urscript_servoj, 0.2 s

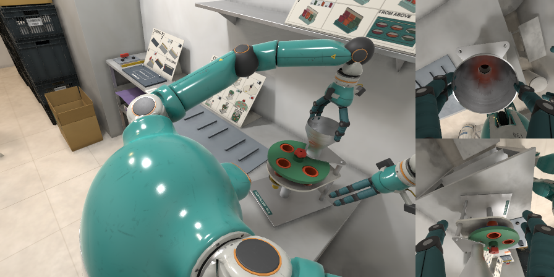R joints 86 70 -63 100 -67 76 56, 470 -162 251, 4 43 -90, -99 12 1, 126, tips 0 -75 146, 12 74 147, -12 74 147. L joints 116 30 -79 54 -71 101 -57, 533 29 335, 0 0 -100, -29 -96 0, 103, tips 0 61 146, 12 -58 147, -12 -59 147. Torso joints 487. Base. Camera -113 -316 748, 40 68 -62, 88 -48 4
servoj([1.5064, 1.2262, -1.0963, 1.7440, -1.1637, 1.3229, 0.9721]) # right
rq_move(0) # right
set_thumb([0.000, -0.075, 0.146]) # right
set_index([0.012, 0.074, 0.147]) # right
set_middle([-0.012, 0.074, 0.147]) # right
servoj([2.0249, 0.5284, -1.3738, 0.9450, -1.2393, 1.7565, -0.9943]) # left
rq_move(47) # left
set_thumb([0.000, 0.061, 0.146]) # left
set_index([0.012, -0.058, 0.147]) # left
set_middle([-0.012, -0.059, 0.147]) # left
set_torso([0.487])
set_base([0.000, 0.000, 0.0000])

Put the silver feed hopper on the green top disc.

set_index([0.012, 0.073, 0.147]) # right
servoj([2.0207, 0.5327, -1.3738, 0.9589, -1.2403, 1.7509, -0.9871]) # left
rq_move(77) # left
set_thumb([0.000, 0.022, 0.143]) # left
set_index([0.012, -0.027, 0.146]) # left
set_middle([-0.012, -0.026, 0.146]) # left
